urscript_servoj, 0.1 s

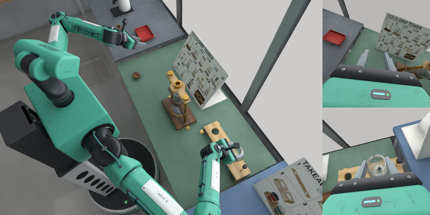R joints 91 83 -120 120 19 -50 -90, 553 -496 173, 71 -23 -66, -31 -95 0, 55. L joints 77 66 -74 138 42 -78 -108, 546 263 350, 77 -2 -64, -2 -100 1, 46. Torso joints 641. Base. Camera 122 -582 1215, 25 43 -87, 79 -61 -8
servoj([1.5928, 1.4568, -2.0958, 2.0915, 0.3317, -0.8760, -1.5786]) # right
rq_move(127) # right
servoj([1.3379, 1.1606, -1.2979, 2.4121, 0.7252, -1.3680, -1.8802]) # left
rq_move(149) # left
set_torso([0.641])
set_base([0.000, 0.000, 0.0000])

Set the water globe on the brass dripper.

servoj([1.6079, 1.4685, -2.0812, 2.1025, 0.3601, -0.8861, -1.6098]) # right
rq_move(150) # right
set_base([0.000, 0.000, 0.0001])
